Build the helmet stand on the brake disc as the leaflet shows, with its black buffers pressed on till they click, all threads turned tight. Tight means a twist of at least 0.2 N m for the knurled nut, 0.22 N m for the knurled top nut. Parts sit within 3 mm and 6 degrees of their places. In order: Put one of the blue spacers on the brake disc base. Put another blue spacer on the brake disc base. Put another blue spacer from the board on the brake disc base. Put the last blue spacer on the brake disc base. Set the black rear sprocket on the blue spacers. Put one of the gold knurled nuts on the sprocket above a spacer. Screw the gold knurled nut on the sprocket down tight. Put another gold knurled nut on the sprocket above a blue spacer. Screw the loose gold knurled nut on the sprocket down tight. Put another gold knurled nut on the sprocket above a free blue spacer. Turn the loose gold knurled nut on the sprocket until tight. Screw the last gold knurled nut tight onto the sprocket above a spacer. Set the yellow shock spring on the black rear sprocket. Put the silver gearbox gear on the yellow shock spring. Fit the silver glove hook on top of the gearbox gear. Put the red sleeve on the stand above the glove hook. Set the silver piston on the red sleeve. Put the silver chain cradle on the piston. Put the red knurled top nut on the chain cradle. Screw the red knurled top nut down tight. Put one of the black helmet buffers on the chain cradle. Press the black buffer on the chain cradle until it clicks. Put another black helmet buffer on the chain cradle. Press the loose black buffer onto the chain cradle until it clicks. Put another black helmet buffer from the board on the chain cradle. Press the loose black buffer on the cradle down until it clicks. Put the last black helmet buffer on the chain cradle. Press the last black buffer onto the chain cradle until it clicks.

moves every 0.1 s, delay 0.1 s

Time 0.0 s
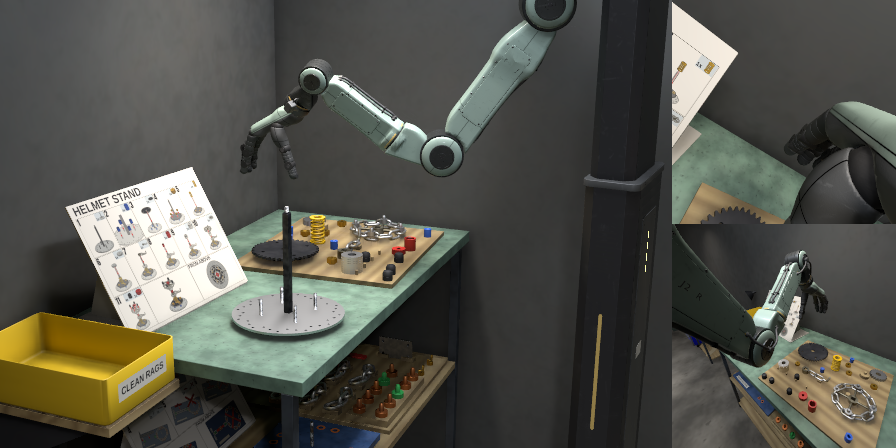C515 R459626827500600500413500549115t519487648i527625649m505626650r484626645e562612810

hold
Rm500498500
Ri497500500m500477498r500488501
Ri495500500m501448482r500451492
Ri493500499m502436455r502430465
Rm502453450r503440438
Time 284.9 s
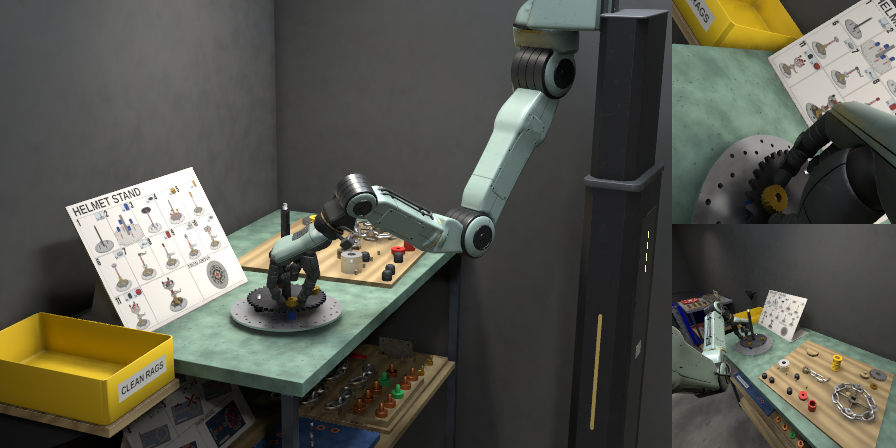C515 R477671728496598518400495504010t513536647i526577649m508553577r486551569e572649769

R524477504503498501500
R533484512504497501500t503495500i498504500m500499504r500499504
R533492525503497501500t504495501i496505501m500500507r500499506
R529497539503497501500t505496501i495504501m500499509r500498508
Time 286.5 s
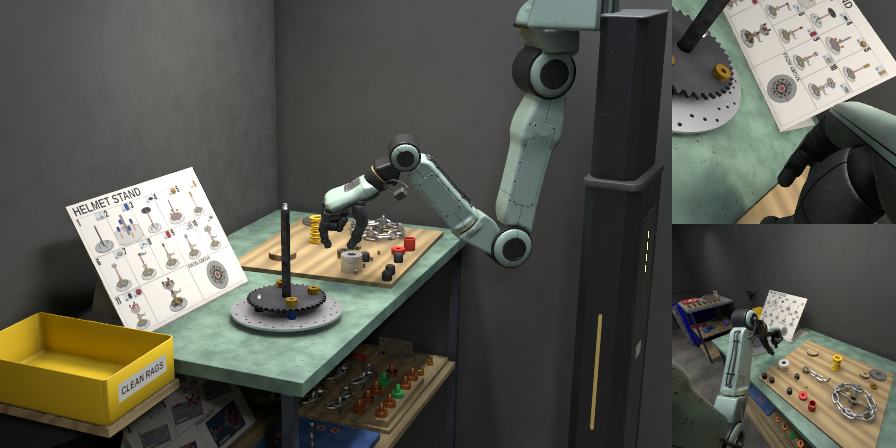C515 R502661796489597521401491492019t519530648i520583650m508552589r487548580e601665801

R505498553499500500500
R505498553499500500500
R504498553499501499500
R504498553498501499500
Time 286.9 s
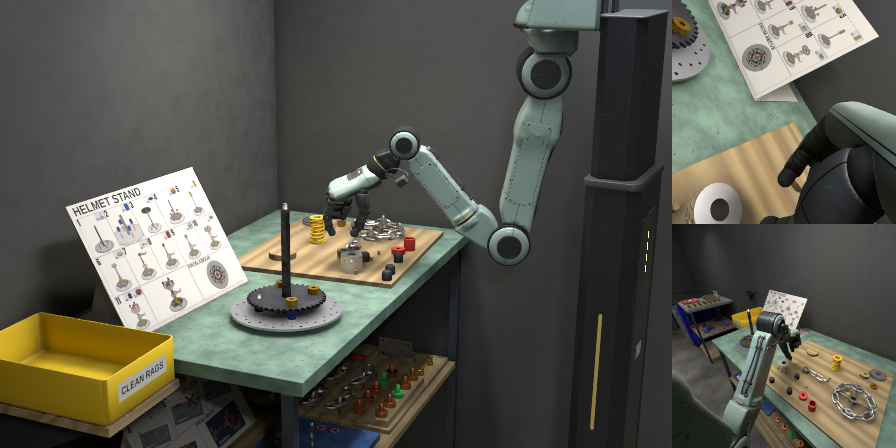C515 R504661819490598518401491492019t519530648i520583650m508552589r487548580e602665807

R504499553498501499500
R503498553498501499500
R503500553497501499500
R502501554496501499500
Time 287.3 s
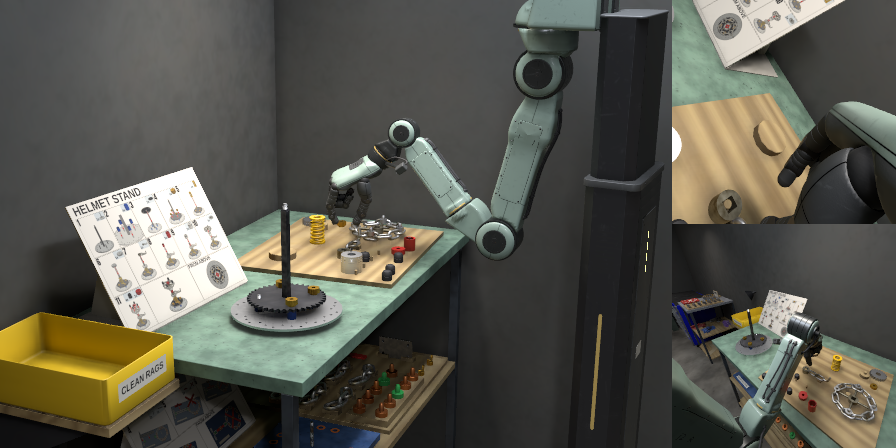C515 R506660842491599515401492493019t519530648i520583650m508552589r487548580e597664814

R501502554496501499500
R500503554496500499500
R499505553496500499500
R498507553495500499500
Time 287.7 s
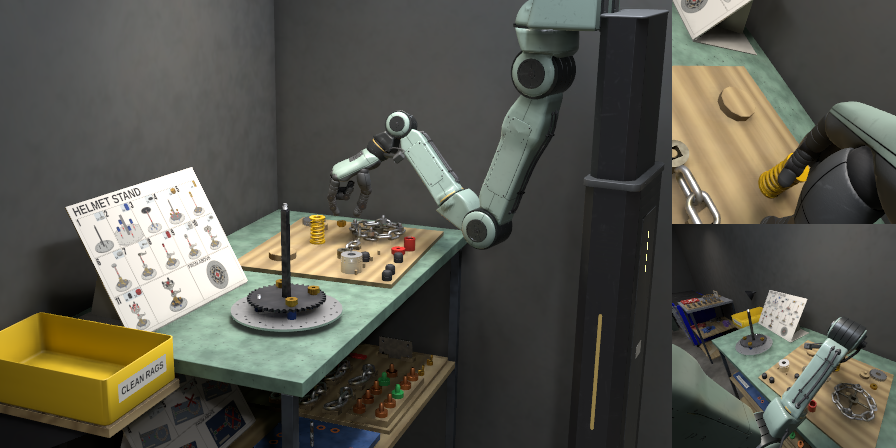C515 R507661866493599507400493494019t519530648i520583650m508552589r487548580e591661826

R497509553495499498500
R497511553495498498500
R496513551495498499500
R495516548495499499500
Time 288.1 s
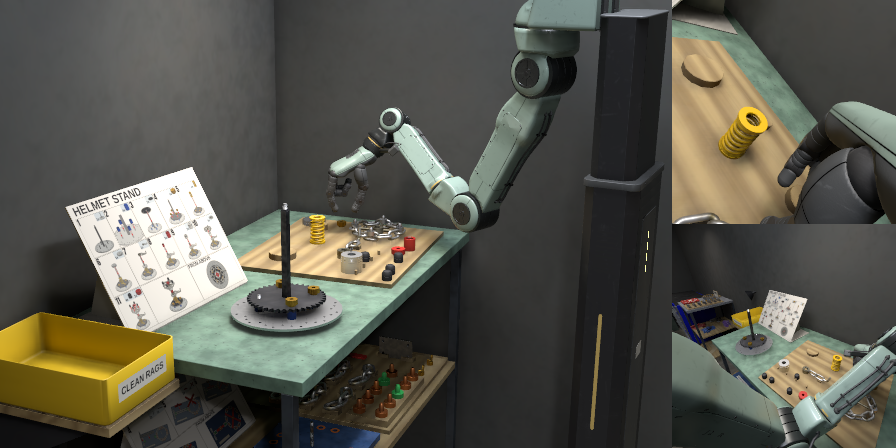C515 R506665889495600499400495492019t519530648i520583650m508552589r487548580e586654841

R496518538496499499500
R497519526497499500500
R498513513499500500500
hold
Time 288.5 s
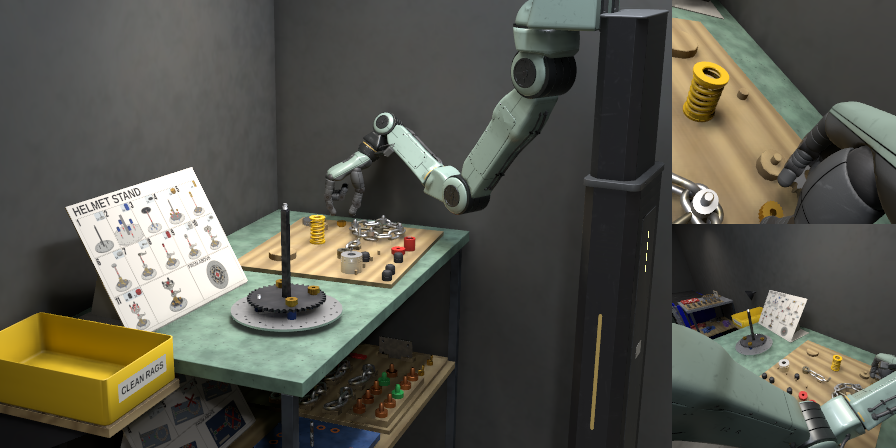C515 R504673906497599491401496490019t519530648i520583650m508552589r487548580e582647853

hold
hold
hold
hold
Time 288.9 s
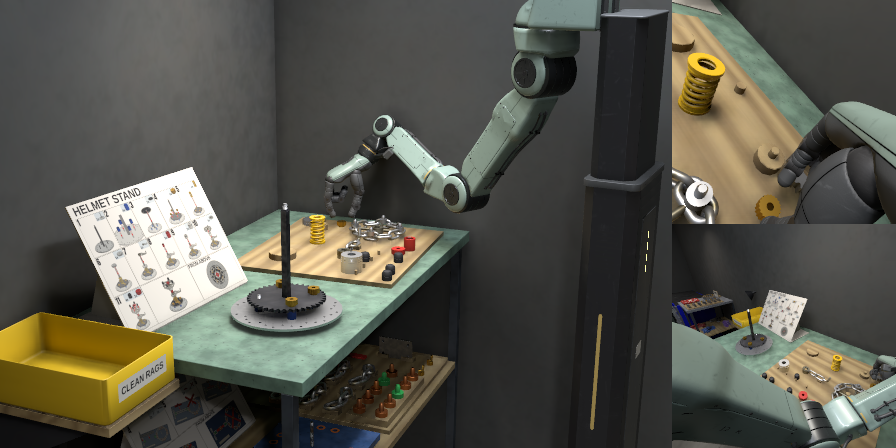C515 R504674907497600491401496491019t519530648i520583650m508552589r487548580e582647854

R499507500
R499512500t500501500i499499500
R499513500t500504500i500496500
R500511500
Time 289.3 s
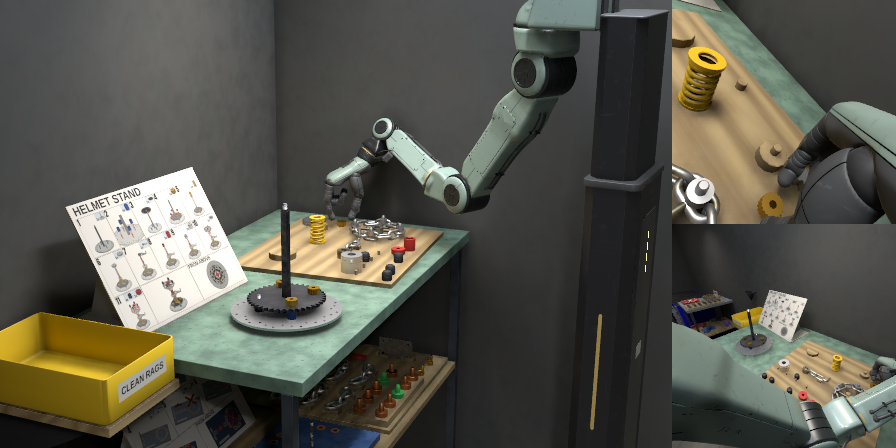C515 R504677907497600491401496491019t519530648i520583650m508552589r487548580e583647853

R500507500t500504500i500495500
Rt500503500i500496500
Rt500503500i500496500
Rt500503500
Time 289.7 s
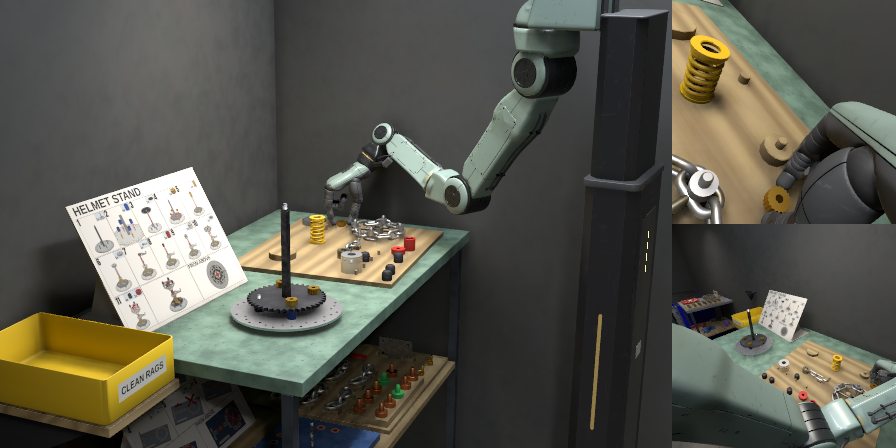C515 R503680907497600491400496491012t519534648i520578650m508552589r487548580e583647853

R500498500t500503499i500496499r500500499
R500487499t501510497i502490497m500500497r500500497
R498474495500499500500t502516496i503484495m500500496r500500496
R494468481501495501500t502516496i503484495
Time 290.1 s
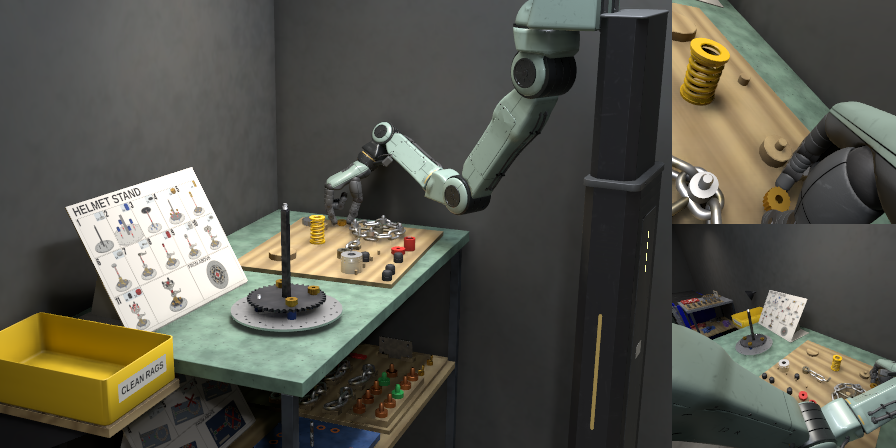C515 R504677907497600491400496491009t519536648i521576650m508552588r487548579e583647853

R490469467501492502500i502484495m500500496r500500497
R487474458501490502500t502516495m500500496r500500497
R486478455501489502500i502484495m500500496r500500497
R485481453500488502500m500500496r500501497
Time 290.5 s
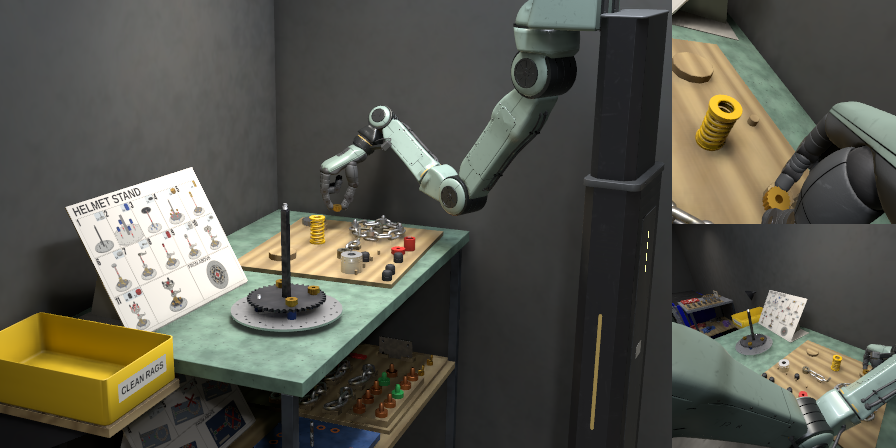C515 R500664894495600493402494480008t520536648i521575650m508552583r487548574e580648850

R485483452500488502500m500500496r500501497
R485486452500488501500
R484487452500487501500m500501497r500501497
R484488451500487502500
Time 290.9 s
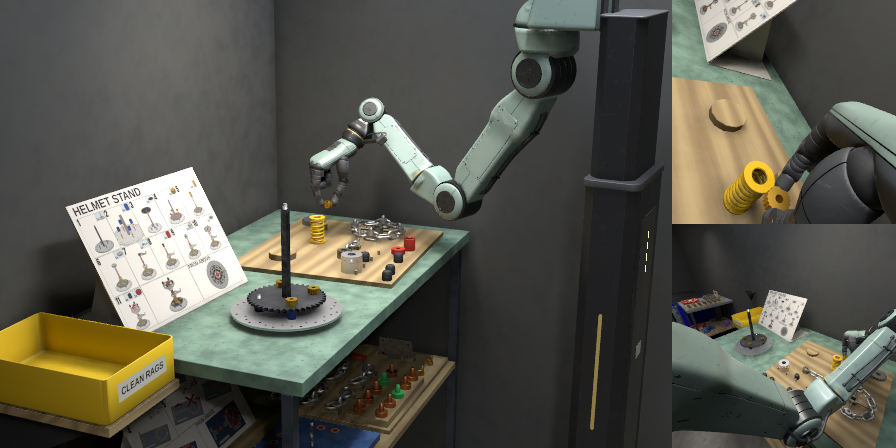C515 R493657873494600493407492463008t520537648i521575650m508552578r487549571e576649844

R484489451499487502500
R484491452499487501500m500501499r500501498
R484491452500486501500
R484492451500486502500
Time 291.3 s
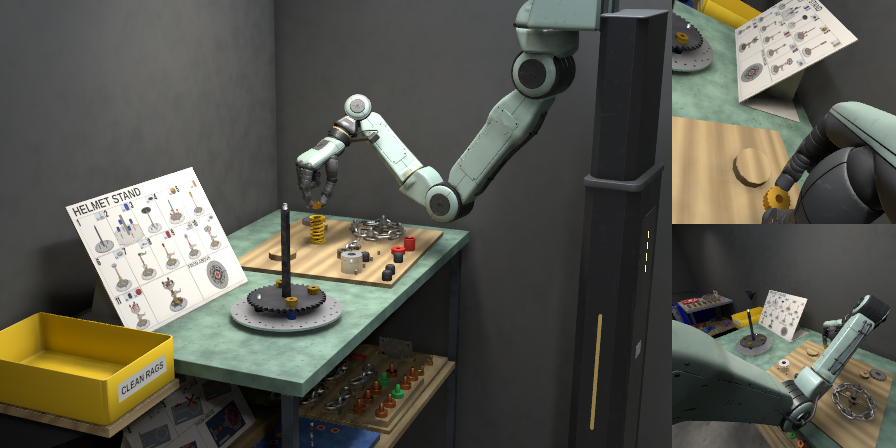C515 R486652852493599492417490446009t520537648i521575650m508554576r486551568e570648837

R484493450499487501500
R485493451499488501500
R485493451499488501500
R486494450500487500500
